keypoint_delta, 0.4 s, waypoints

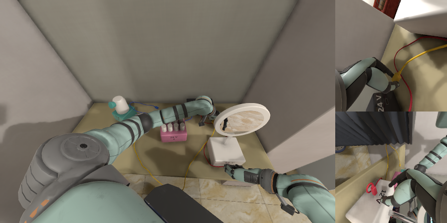R 231 504 146, 3 76 65, -100 0 4, 19, tips 13 18 105, 13 61 105, 5 37 62. L 238 539 416, 3 93 36, -100 0 8, 5, tips 13 -27 104, 13 -53 105, 6 -38 53. Base. Head 35 42. Camera 1385, -5 73 68, 100 6 0

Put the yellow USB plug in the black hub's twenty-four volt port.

R500500500496500501505500500t500500500i500500500m500500500 L490500527512501499501500500t501486495i502515495m500500500 E500500
